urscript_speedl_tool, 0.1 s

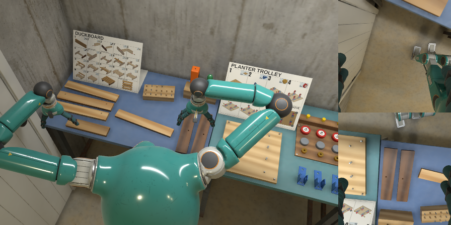R 108 1169 793, 0 100 -1, -99 0 12, 126, tips 0 -75 146, 12 74 147, -12 74 147. L -503 1214 821, 0 100 0, 100 0 3, 126, tips 0 75 145, 12 -74 147, -12 -74 147. Base. Camera 1483, -1 81 59, 100 1 0

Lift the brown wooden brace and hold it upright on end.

speedl(in_tool([0.000, 0.000, 0.000, 0.00, 0.00, 0.00]), a=5) # right
rq_move(0) # right
set_thumb([0.000, 0.000, 0.000]) # right
set_index([0.000, 0.000, 0.000]) # right
set_middle([0.000, 0.000, 0.000]) # right
speedl(in_tool([0.000, 0.000, 0.000, 0.00, 0.00, 0.00]), a=5) # left
rq_move(0) # left
set_thumb([0.000, 0.000, 0.000]) # left
set_index([0.000, 0.000, 0.000]) # left
set_middle([0.000, 0.000, 0.000]) # left
set_base([0.087, -0.010, 0.44])
